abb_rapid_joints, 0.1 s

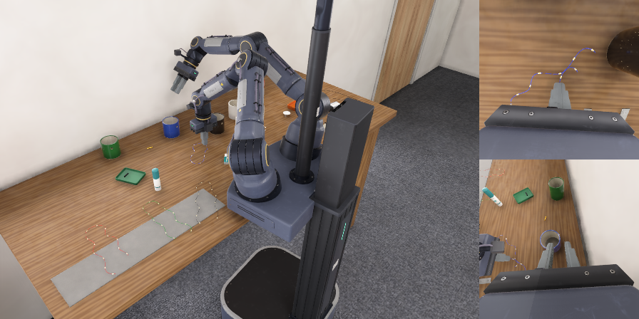R joints -6 63 -20 42 42 74 86, 691 -93 194, 12 66 -74, 98 -18 0, 22. L joints -59 77 -51 86 46 50 166, 477 -38 32, 1 -1 -100, -23 -97 1, 0. Torso joints 593. Base. Camera -504 991 1011, 48 -63 -61, -79 -61 1
T_ROB_R: MoveAbsJ [-6.2,62.8,-20.4,42.2,41.6,73.8,85.5], vmax, fine, tool0;
T_ROB_R: g_MoveTo 22.2;
T_ROB_L: MoveAbsJ [-58.8,76.5,-51.0,86.2,45.7,49.8,165.9], vmax, fine, tool0;
T_ROB_L: g_MoveTo 0.0;
Set_torso [592.9];
Set_base [0.0,0.0,0.0];

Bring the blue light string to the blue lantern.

T_ROB_R: MoveAbsJ [-6.2,62.7,-20.4,42.1,41.6,73.9,85.6], vmax, fine, tool0;
T_ROB_L: MoveAbsJ [-58.8,78.1,-50.9,85.9,46.6,48.7,165.7], vmax, fine, tool0;
T_ROB_L: g_MoveTo 16.0;
Set_torso [591.9];
Set_base [0.1,0.1,0.0];
